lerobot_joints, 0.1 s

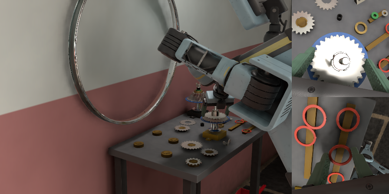R joints 121 80 -109 142 75 -78 -52, 321 -320 46, 0 0 -100, -90 -43 0, 41. L joints 142 0 -116 117 -121 50 -92, 411 -115 108, 39 -39 -84, -71 -70 0, 94. Torso joints 344. Base. Camera -356 1330 620, 60 -76 -26, -79 -62 -1
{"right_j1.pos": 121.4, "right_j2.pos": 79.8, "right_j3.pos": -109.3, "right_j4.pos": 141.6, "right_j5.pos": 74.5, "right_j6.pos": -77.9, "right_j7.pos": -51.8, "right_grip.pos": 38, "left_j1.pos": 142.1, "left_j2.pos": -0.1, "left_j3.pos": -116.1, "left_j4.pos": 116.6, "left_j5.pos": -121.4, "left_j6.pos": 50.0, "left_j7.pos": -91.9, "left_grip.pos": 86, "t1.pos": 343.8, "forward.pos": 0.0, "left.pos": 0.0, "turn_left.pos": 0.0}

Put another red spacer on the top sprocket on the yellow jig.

{"right_j1.pos": 124.9, "right_j2.pos": 74.6, "right_j3.pos": -104.7, "right_j4.pos": 142.1, "right_j5.pos": 81.6, "right_j6.pos": -82.3, "right_j7.pos": -47.4, "right_grip.pos": 27, "left_j1.pos": 141.1, "left_j2.pos": -0.4, "left_j3.pos": -116.6, "left_j4.pos": 116.4, "left_j5.pos": -122.4, "left_j6.pos": 50.0, "left_j7.pos": -91.4, "left_grip.pos": 98, "t1.pos": 343.8, "forward.pos": 0.0, "left.pos": 0.0, "turn_left.pos": 0.0}
